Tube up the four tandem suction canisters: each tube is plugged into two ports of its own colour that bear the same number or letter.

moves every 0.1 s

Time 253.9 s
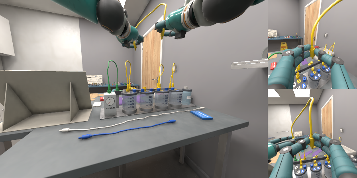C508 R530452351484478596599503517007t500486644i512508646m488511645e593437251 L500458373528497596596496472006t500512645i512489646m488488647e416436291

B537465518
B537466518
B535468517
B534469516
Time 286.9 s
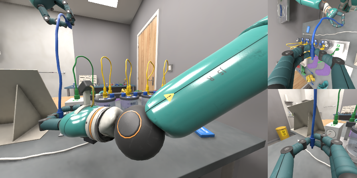C508 R450525310413511548548502588007t500488644i512511646m488512646e563478275 L434447346571571501432569473008t500514644i512489646m488488646e390439279

hold
hold
L499500500
hold
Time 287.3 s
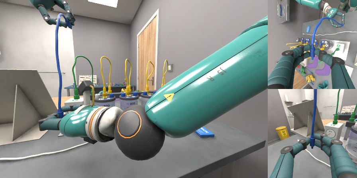C508 R450525310413511548548502588007t500488644i512511646m488512646e563478275 L434447346571571501432569473008t500514644i512489646m488488646e390439279

hold
hold
hold
R502499502 L501500500502501501500
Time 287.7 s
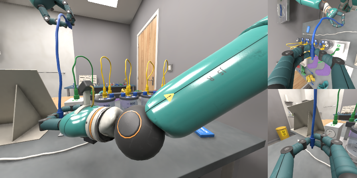C508 R450525310413511548548502588007t500488644i512511646m488512646e563478275 L434448346571571502432568474008t500514644i512489646m488488646e390439279

R506497504500501500500 L503501500505503503500
R511494508500503500500 L505502501508506506500
R515492511501504501500 L507502501512509509500
R519490514501505501500 L509503501516512511500
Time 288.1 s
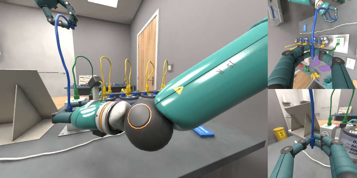C508 R455522314415510552552502585007t500488644i512511646m488512646e566476275 L436449347563577506423563492008t500514644i512489646m488488646e390438279

R523489516501505501500 L511504501518514513500
R523488516501505501500 L511504501519515515500
R523488516500506501500 L511504501518516515500
R522488517500506500500 L510504502517516515500
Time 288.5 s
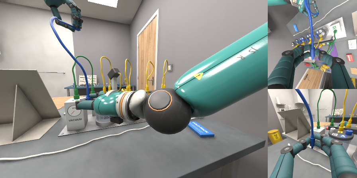C508 R466517321420508559559502581007t500488644i512511646m488512646e573472273 L441451348547587516413542526008t500514644i512489646m488488646e391436278

R522489517501505500500 L510505502517516516500e502492497
R521489516501505501500 L511505501517517516500
R521489515500506501500 L511504501516518516500
R521488516500506501500 L510503501515518516500
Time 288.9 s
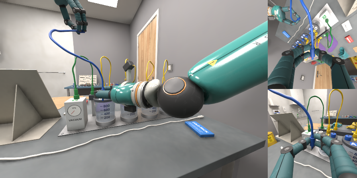C508 R475512328425507565566502575007t500488644i512511646m488512646e579468271 L445452349530591528418510556008t500514644i512489646m488488646e392434277

R522489516501505500500 L510504501515518517500
R521489516501505500500 L510505501515518518500
R521489516501505501500 L510505501514518518500
R521489516500505501500 L509505501513519518500
